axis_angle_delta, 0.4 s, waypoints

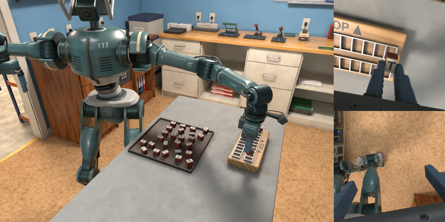R 271 -310 1076, 0 0 -100, 0 -100 0, 110. L 432 654 952, -2 0 -100, 91 -40 -2, 16. Base. Camera 1124 431 1488, -86 -8 -50, -9 100 -1

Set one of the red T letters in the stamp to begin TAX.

right position: 0.0 0.0 0.0
left position: 0.0 0.1 -3.1; rotation: -0.02 0.02 1.00 0.5; gripper: 0.9
base: 0.0 0.0 0.0
